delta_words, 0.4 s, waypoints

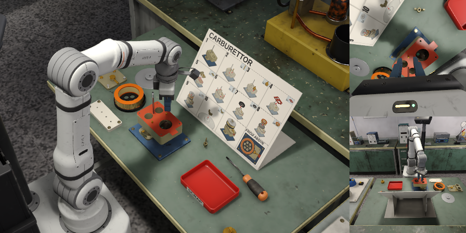R -26 1148 1124, 0 100 0, -5 0 -100, 28. Base. Camera 1292, 0 73 68, 100 0 0

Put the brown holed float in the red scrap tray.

R left 9 down 14 near 46 tipnear 1 cw 3 B500500500
